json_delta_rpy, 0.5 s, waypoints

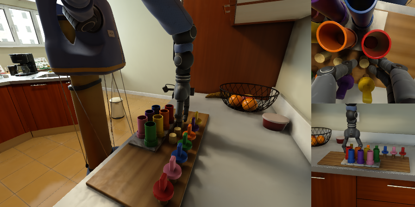R 636 -480 52, 0 -1 -100, 19 98 -1, 32, tips 0 -28 176, 15 27 178, -15 26 178. Base. Camera 617 -1074 365, -15 92 -37, 99 15 -2

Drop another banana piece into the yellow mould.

{"arm": {"position": {"x": 0.0, "y": 0.0, "z": -2.0}, "rotation": {"roll": 0.1, "pitch": -0.1, "yaw": 0.0}, "thumb": {"thumb_x": 0.0, "thumb_y": 0.0, "thumb_z": -0.1}, "index": {"index_x": 0.0, "index_y": 0.3, "index_z": 0.9}, "middle": {"middle_x": 0.0, "middle_y": 0.1, "middle_z": -0.1}}, "base": {"forward": -0.4, "left": -0.2, "turn_left": 0.0}}
